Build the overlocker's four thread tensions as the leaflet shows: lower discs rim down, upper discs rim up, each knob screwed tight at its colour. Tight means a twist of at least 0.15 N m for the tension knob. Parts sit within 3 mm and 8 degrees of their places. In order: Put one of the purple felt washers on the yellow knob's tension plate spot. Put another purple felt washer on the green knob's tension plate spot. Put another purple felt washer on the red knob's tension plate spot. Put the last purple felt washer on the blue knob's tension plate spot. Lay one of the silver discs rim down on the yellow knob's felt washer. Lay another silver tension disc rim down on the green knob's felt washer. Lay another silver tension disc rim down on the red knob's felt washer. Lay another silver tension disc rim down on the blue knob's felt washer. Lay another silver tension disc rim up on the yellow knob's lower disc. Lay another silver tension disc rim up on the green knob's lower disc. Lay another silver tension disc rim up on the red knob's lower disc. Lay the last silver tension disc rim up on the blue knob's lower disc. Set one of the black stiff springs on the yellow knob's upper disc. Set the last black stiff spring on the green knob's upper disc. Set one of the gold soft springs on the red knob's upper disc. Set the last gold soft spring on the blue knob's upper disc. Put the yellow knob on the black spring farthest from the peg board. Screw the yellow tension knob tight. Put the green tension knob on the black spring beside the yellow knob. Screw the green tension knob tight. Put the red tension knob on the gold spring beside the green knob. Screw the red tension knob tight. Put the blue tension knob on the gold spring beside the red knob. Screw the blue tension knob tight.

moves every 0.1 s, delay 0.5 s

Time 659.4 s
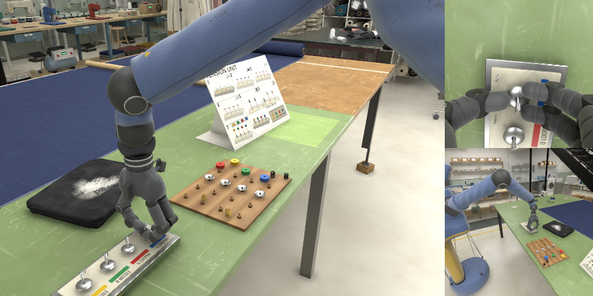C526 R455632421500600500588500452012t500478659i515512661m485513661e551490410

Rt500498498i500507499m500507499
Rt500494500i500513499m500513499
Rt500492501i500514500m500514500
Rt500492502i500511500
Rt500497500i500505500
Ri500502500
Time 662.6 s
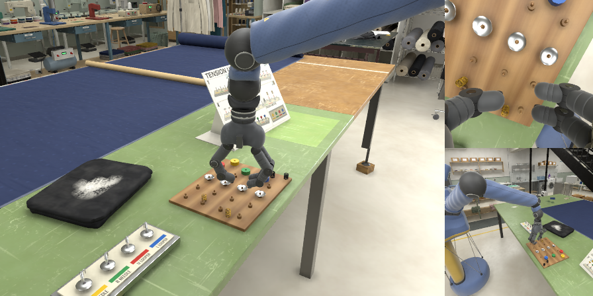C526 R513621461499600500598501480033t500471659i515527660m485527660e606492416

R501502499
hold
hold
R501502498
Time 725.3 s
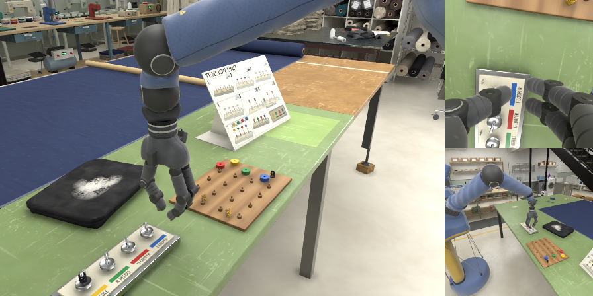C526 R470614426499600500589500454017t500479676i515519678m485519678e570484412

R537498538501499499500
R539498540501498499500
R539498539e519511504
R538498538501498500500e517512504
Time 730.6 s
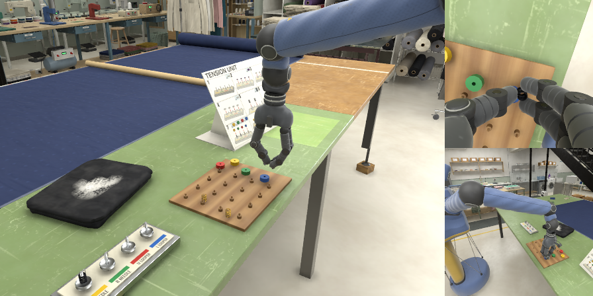C526 R533620494500600500593500463002t500487677i515511678m485511678e609499419

R463498460499502501500
R462498459499502501500e479500501
R462498459499502501500e476499501
R462498459e473496499
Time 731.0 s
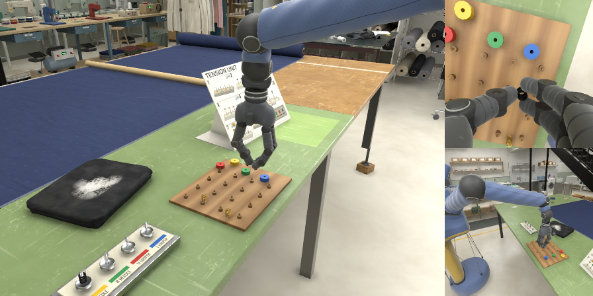C526 R518614479500600501592500461002t500487677i515511678m485511678e605494417

R462498459500501501500e472496498
R462498460500502501500e470497498
R462498460
R462498460499502501500
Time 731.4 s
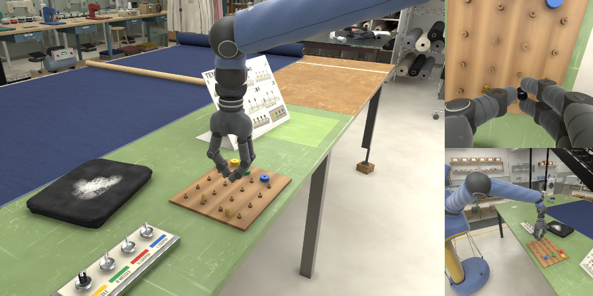C526 R502614462500600501591500459002t500487677i515511678m485511678e596491417

R462498459
R462497460
R463497460500502501500
R463498460e464500493
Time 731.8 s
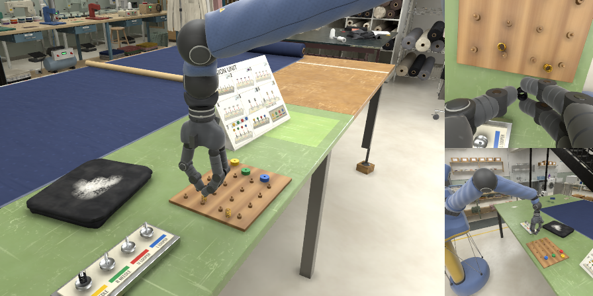C526 R485614444500600501590500457002t500487677i515511678m485511678e584488415

R462498460e463501492
R462499460499501501500
R462499461499502501500
R467500465
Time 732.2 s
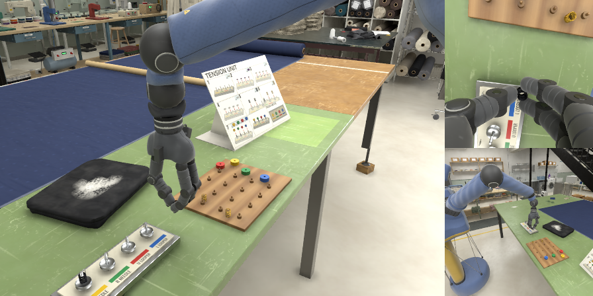C526 R469614427500600500589500455002t500487677i515511678m485511678e570484412

R472501470500501500500
R481503478500501500500
R488504485500501501500
R495502493
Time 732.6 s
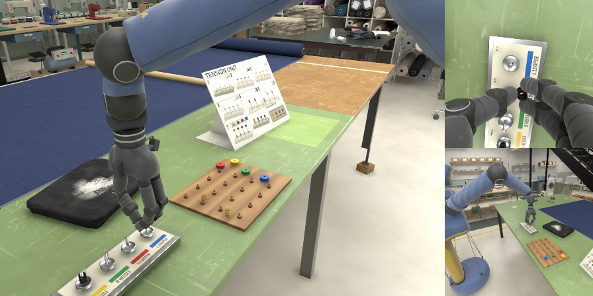C526 R453614410500600501588500453002t500487677i515511678m485511678e554482407

hold
hold
hold
hold
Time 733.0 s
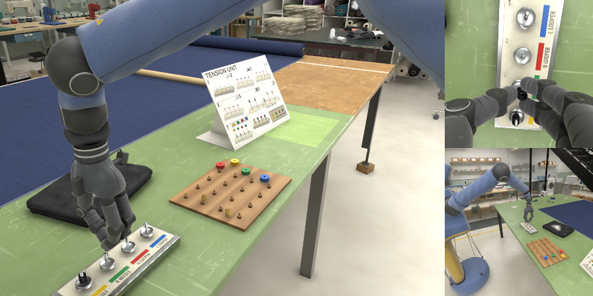C526 R440616397501600501587500451002t500487677i515511678m485511678e540481401

hold
R501500498
R501502498
R501502499
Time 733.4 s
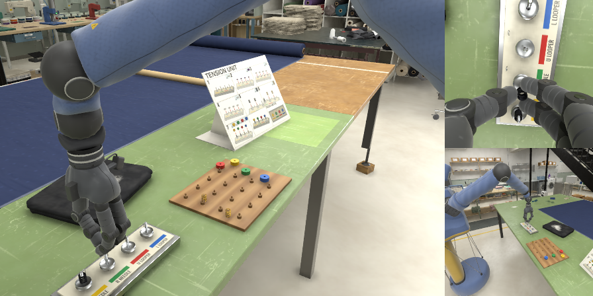C526 R439617396500600500587500451002t500487677i515511678m485511678e539482401

R501502499
R501503499
R501504498e497509504
R500503499
R500503499
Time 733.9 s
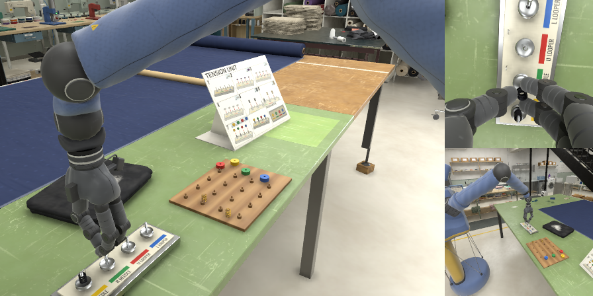C526 R439617396500600500587500451002t500487677i515511678m485511678e539482401

R501503499
R501503498
R501503499
R500503499
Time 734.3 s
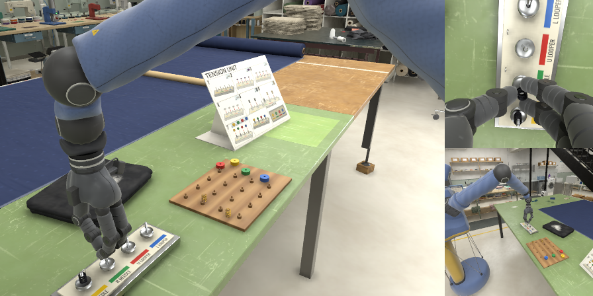C526 R439619396500600500587500451002t500487677i515511678m485511678e539483402

R501503499
R501503498
R501503498
R501503499
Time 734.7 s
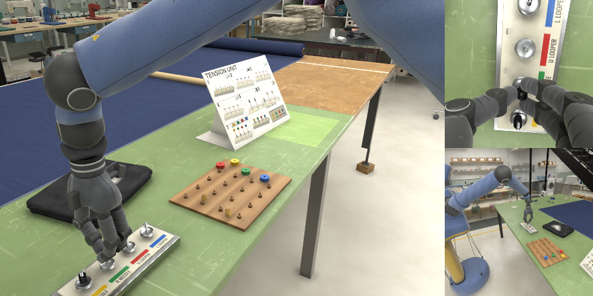C526 R439621396500600500587500451002t500487677i515511678m485511678e538485402

R501502499
R500501499
hold
hold
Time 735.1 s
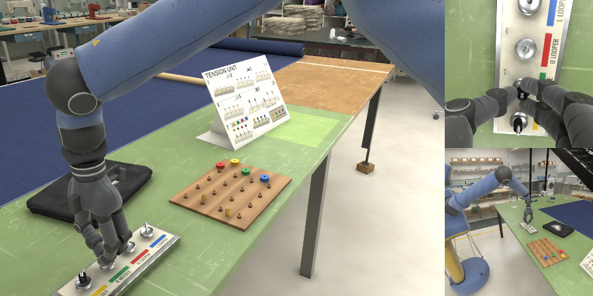C526 R439623396500600500587500451002t500487677i515511678m485511678e538486402

hold
hold
hold
Rt500501500m500499500
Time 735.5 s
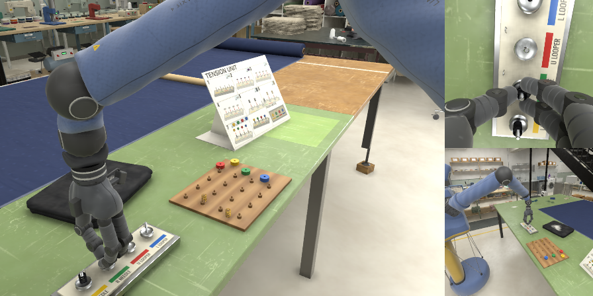C526 R439625396500600500587500451002t500487677i515511678m485511678e537486403

Rt500501500i500499500m500499500
Rt500499500i500501500m500501500
Rt500497500i500503500m500503500
Rt500496500i500505500m500504500
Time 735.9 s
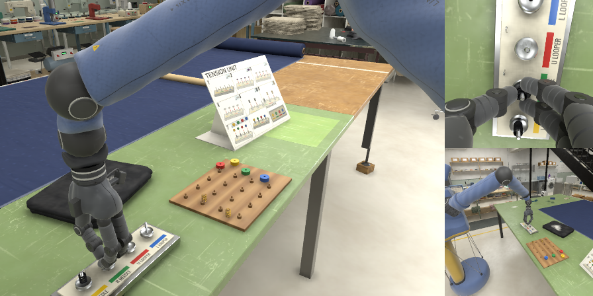C526 R439625396500600500587500451002t500487677i515511678m485511678e537486403

Rt500494500i500508500m500507500
Rm500508500
Ri500504500m500507500
Rm500503500
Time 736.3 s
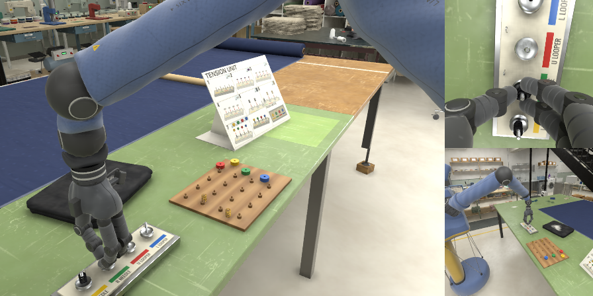C526 R439625396500600500587500451002t500487677i515511678m485511678e537486403

Rm500499500
R501496498
R501490498m500499500
R503483500
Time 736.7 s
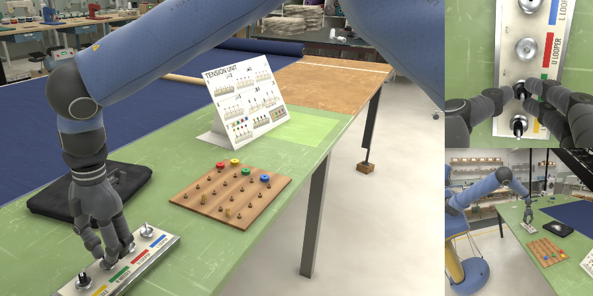C526 R439625396500600500587500451014t500481677i515518678m485517678e537486403

R508475505500499500500
R517473512500497500500
R530481522500496500500e531497510
R540491530500496500500e538504515
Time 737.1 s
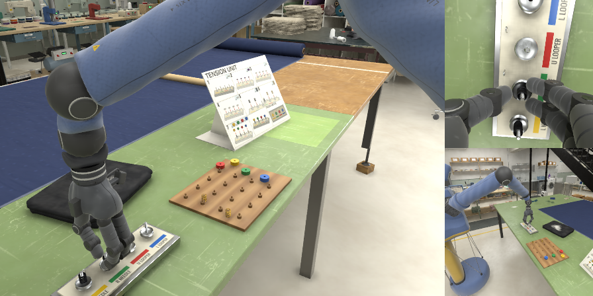C526 R439625396500600500587500451017t500480677i515519678m485519678e537486403

R544497532500495499500e539506515
R543498532500495499500
R542499532500495499500
R543499531500495499500
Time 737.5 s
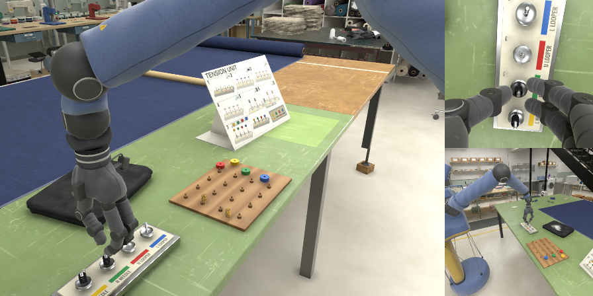C526 R442616399499600500588501453017t500480677i515519678m485519678e543482403

R544498532500495500500
R544498532501495500500
R543499532501495499500e536512509
R542502532501495499500
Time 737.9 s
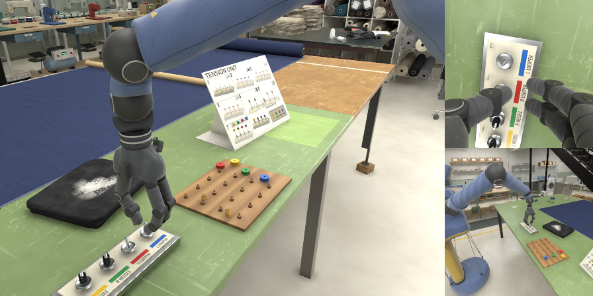C526 R460614413499600500591501459017t500480677i515519678m485519678e562483409

R542506532500495499500
R540510529500495499500
R533515523501496499500
R523519516501496499500
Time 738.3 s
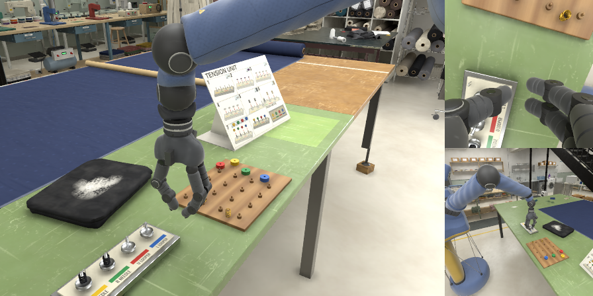C526 R478614427499600499594501466017t500480677i515519678m485519678e580485413

R513519509501496499500
R506514503501497499500
hold
R501499499
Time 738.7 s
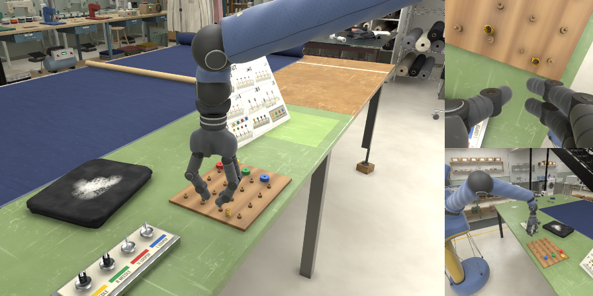C526 R495617441499600499596501473017t500480677i515519678m485519678e596492417

hold
hold
R499502499
R499507499
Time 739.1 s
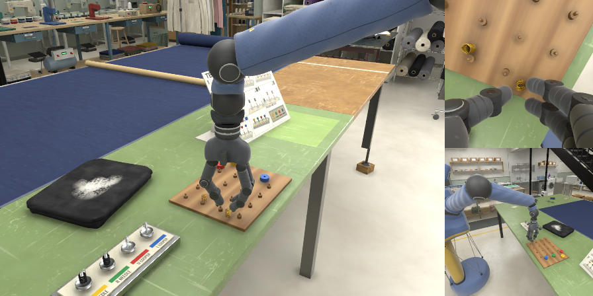C526 R502626446500600499598500479017t500480677i515519678m485519678e599496418

R499509499
R500509499500500501500
R501507499
R501505498
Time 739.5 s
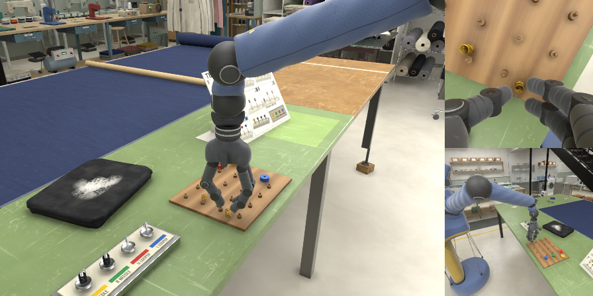C526 R502626447500600500598500479017t500480677i515519678m485519678e599496418

hold
hold
R501498499
Rt500506500i500495500m500495500
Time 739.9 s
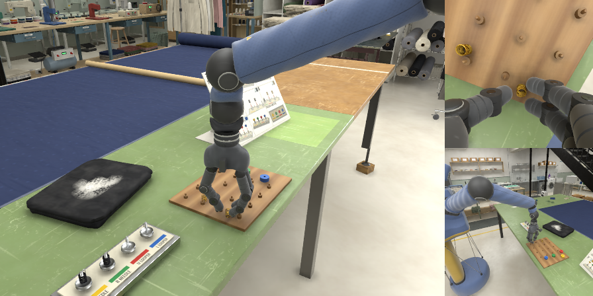C526 R501630447500600500598500479017t500480677i515519678m485519678e598497419

hold
Rt500506500m500495500
Rt500506500i500495500m500495500
Rt500506500i500495500m500495500
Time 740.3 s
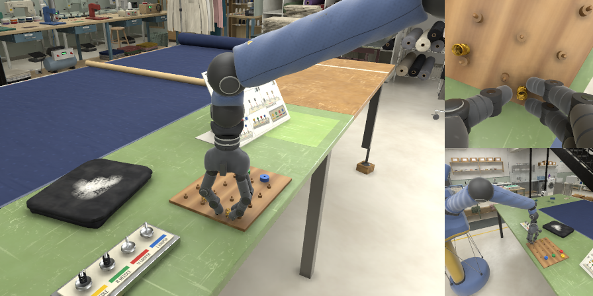C526 R501632446500600500598500479017t500480677i515519678m485519678e598498419

Rt500505500i500495500m500495500
Rt500500499i500495500m500494500
Rt500504498i500498499m500498499
hold
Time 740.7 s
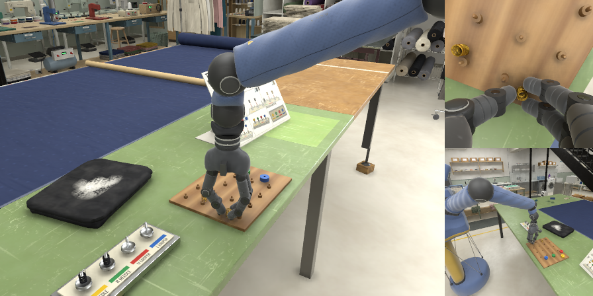C526 R502632447500600500598500479006t500486677i515514678m485514678e598498419

hold
hold
hold
hold
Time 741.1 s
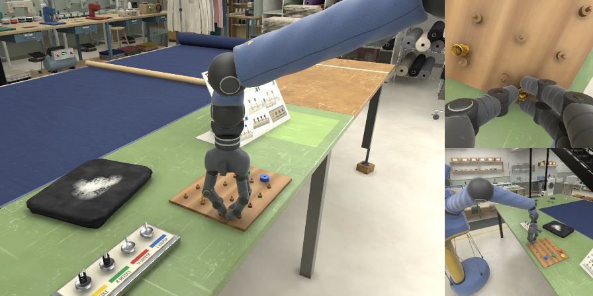C526 R502632447500600500598500479001t500488678i515511679m485511679e598498419

hold
R500494499
R500487498
R499477497500501500500e501496498
R496469495500503500500
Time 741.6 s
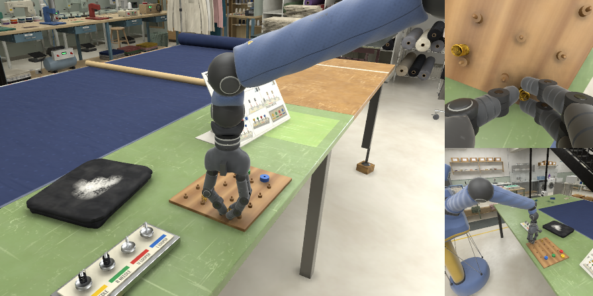C526 R502632447500600500598500479000t500489677i515512678m485512678e598498419

R485465489500504500500
R472466481500505499500
R462477473500505499500
R458490470500505500500
R457497470500505500500
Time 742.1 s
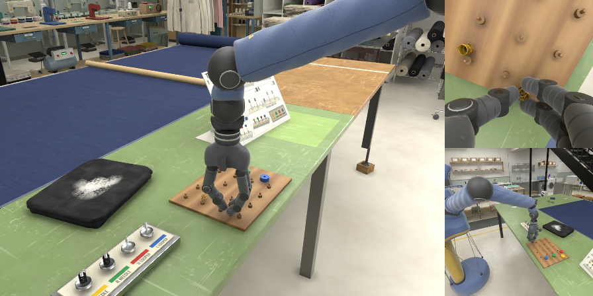C526 R501627446499600500598500478000t500489677i515512678m485512678e599497419

R457498470500506500500
R457498469500506501500
R456498469500505501500e460500495
R456498469500505501500
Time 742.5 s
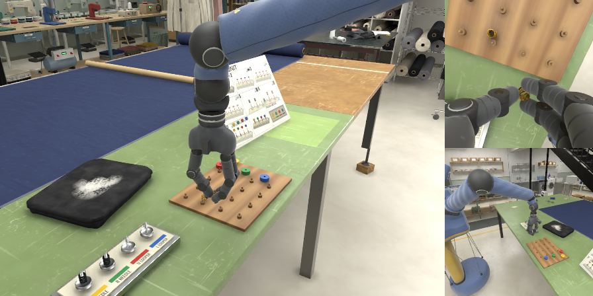C526 R491615439500600500596500472000t500489677i515512678m485512678e591488415

R457499470500505501500
R462500473500505501500
R467501477499505501500
R477503483499505501500
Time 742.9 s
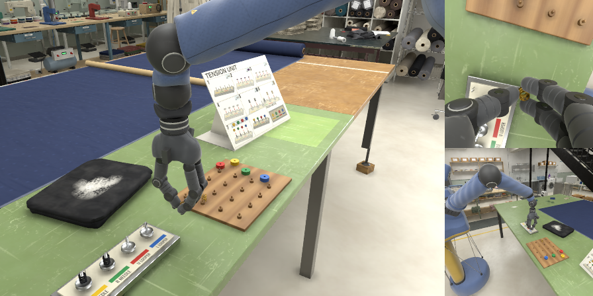C526 R472614426501600500593500464000t500489677i515512678m485512678e573484412

R486504489500504501500
R494502494
hold
hold
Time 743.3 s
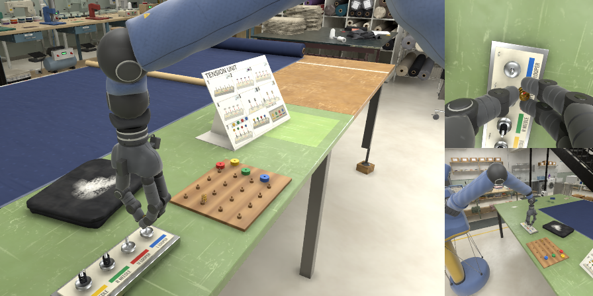C526 R454615414501600501590500457000t500489677i515512678m485512678e554482407

hold
R500498499
hold
R500498499
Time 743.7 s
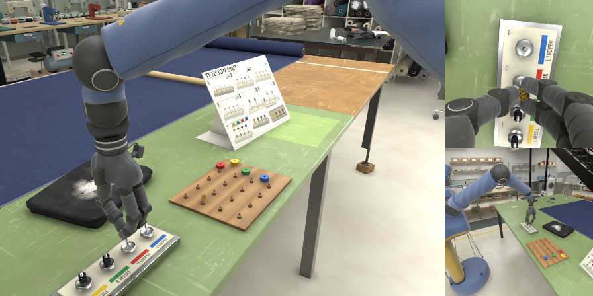C526 R446617409500600500588500452000t500489677i515512678m485512678e547483405

R500500499
R501502499
R501503499
R501502499
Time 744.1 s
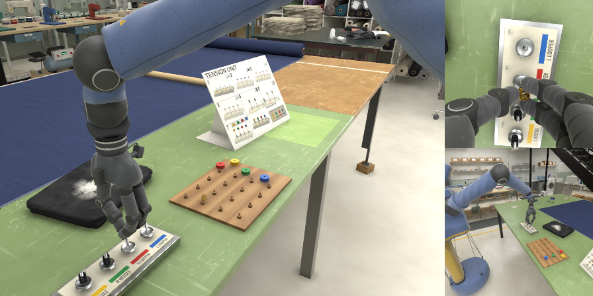C526 R446617409500600500588500452000t500489677i515512678m485512678e547483405

R501502499
R501503499
R501504498
R500503498
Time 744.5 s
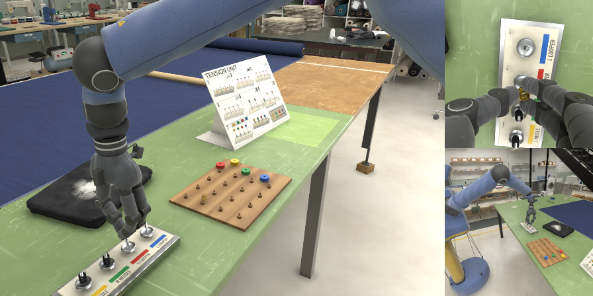C526 R446617409500600500588500452000t500489677i515512678m485512678e547484405

R500503499
R500503499
R501503499
R501503499
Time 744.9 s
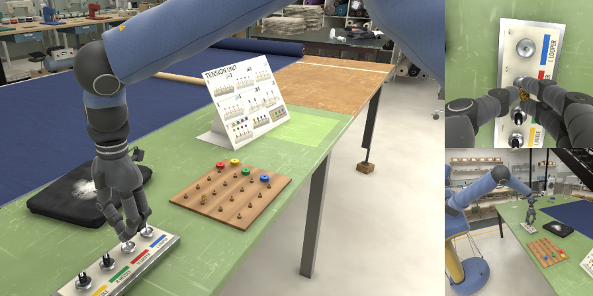C526 R446619409500600500588500452000t500489677i515512678m485512678e547484406

R501503499
R500503498
R501503498
R501503499
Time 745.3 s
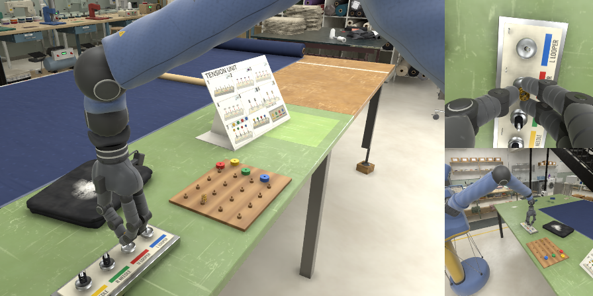C526 R446622409500600500588500452000t500489677i515512678m485512678e546485406

R501502499
R501501499
hold
hold
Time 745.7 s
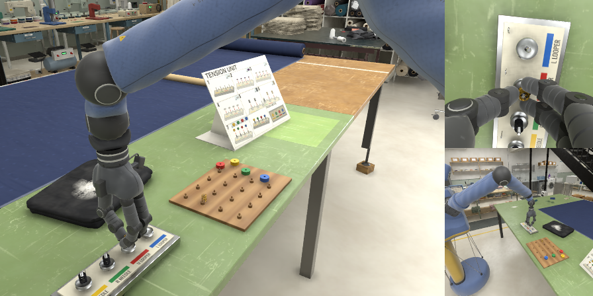C526 R446623409500600500588500452000t500489677i515512678m485512678e545486406

Rt500503499
Rt500500499i500500499m500500499
Rt500494500i500504500m500504500
Rt500491500i500507500m500507500
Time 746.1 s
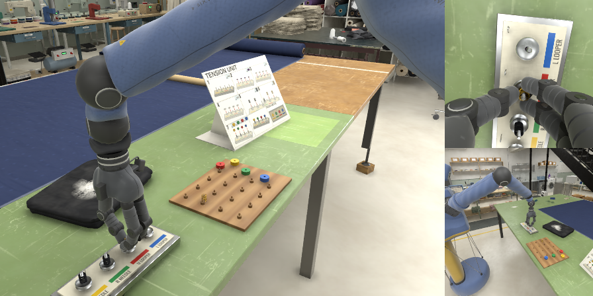C526 R446625409500600500588500452000t500489677i515512678m485512678e545487406

Rt500491500i500507500m500507500
Rt500495500i500505500
hold
hold
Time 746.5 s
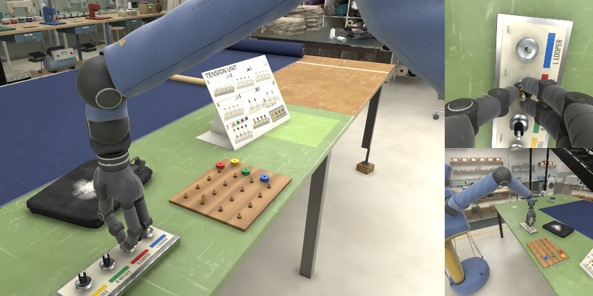C526 R446625409500600500588500452000t500489677i515512678m485512678e545487406

R500497498
R500492498e501504502
R501486499e503500501
R505478504500495500500e507493499
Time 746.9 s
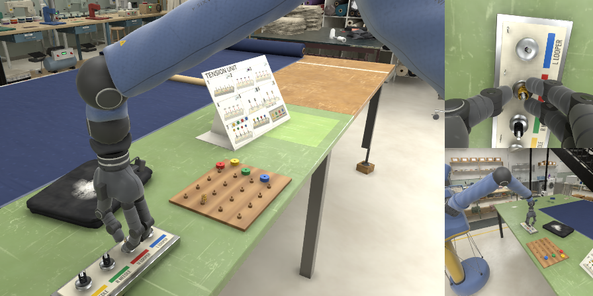C526 R446625409500600500588500452016t500480677i515518678m485519678e545487407

R509472511500490500500
R519477524500488500500
R528488534500487500500
R532496541500485500500
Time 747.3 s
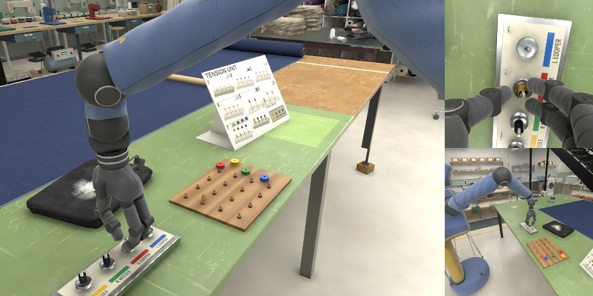C526 R446623409500600500588500452017t500480677i515519678m485519678e546487407

R532498542500485500500e522504508
R531498541501484499500e519505507
R532499541501484499500e517504505
R531499541501484500500
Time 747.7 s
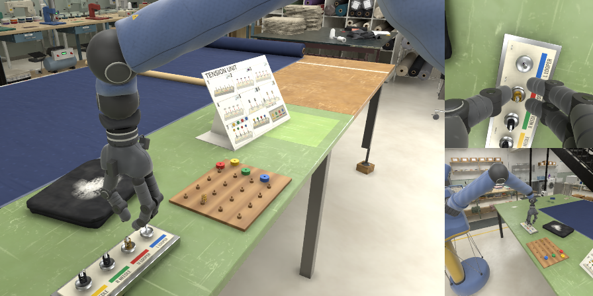C526 R452615417500600500594500465017t500480677i515519678m485519678e552482407

R532500542501484500500
R532504541501484500500
R530508538500484500500
R525515532501485500500
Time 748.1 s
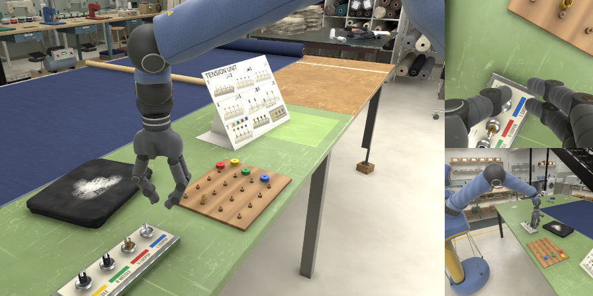C526 R465615435500600500599500488017t500480677i515519678m485519678e564483410

R519519524501486500500
R512518513501487499500e494513506
R505514505501489500500e493511505
R502507500501493500500
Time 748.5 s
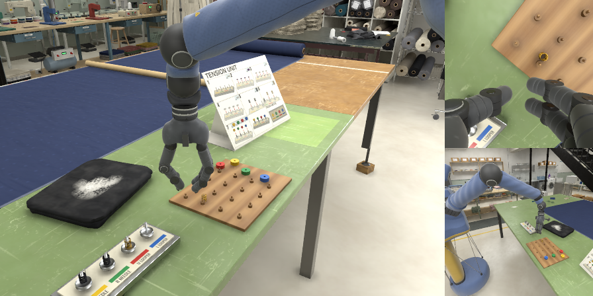C526 R478616453499600499599501512017t500480677i515519678m485519678e572483411

hold
hold
R500498499
hold
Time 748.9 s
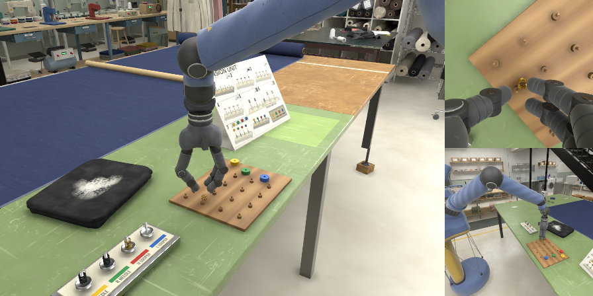C526 R485624463500600499595500532017t500480677i515519678m485519678e573486413

hold
R500502499500495500500
R500506499500490500500
R500509499500492500500
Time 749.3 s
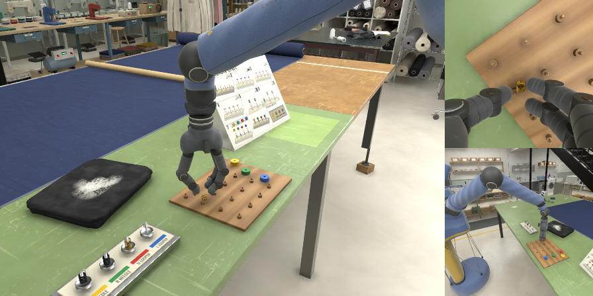C526 R485626463500600500593500536017t500480677i515519678m485519678e572487413

R500508499
R500507499
R501505498
R501502498
